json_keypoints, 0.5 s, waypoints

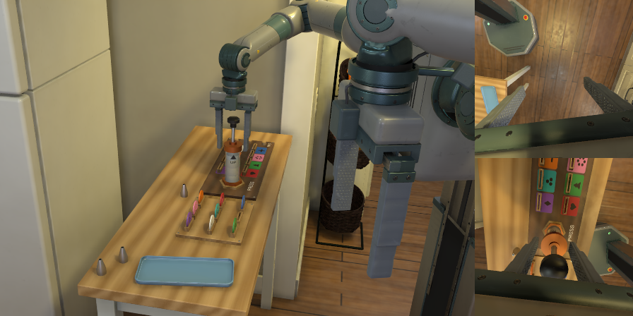R 400 -447 939, 0 0 -100, -95 32 0, 66. L 352 434 1215, 0 0 -100, 0 100 0, 128. Base. Camera 564 932 1548, -12 -90 -42, -99 11 3
{"right": {"points": [400.9, -447.0, 1059.2, 441.2, -461.0, 939.1, 359.6, -433.0, 939.4]}, "left": {"points": [352.4, 433.6, 1334.5, 352.1, 507.5, 1214.5, 352.1, 359.5, 1214.6]}, "base": [0.0, 0.0, 0.000]}

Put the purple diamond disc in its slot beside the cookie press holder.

{"right": {"points": [400.9, -447.1, 1085.8, 441.0, -461.2, 965.6, 359.5, -432.8, 966.0]}, "left": {"points": [352.2, 433.8, 1334.4, 352.0, 507.7, 1214.4, 352.1, 359.7, 1214.5]}, "base": [0.1, 0.1, 0.000]}
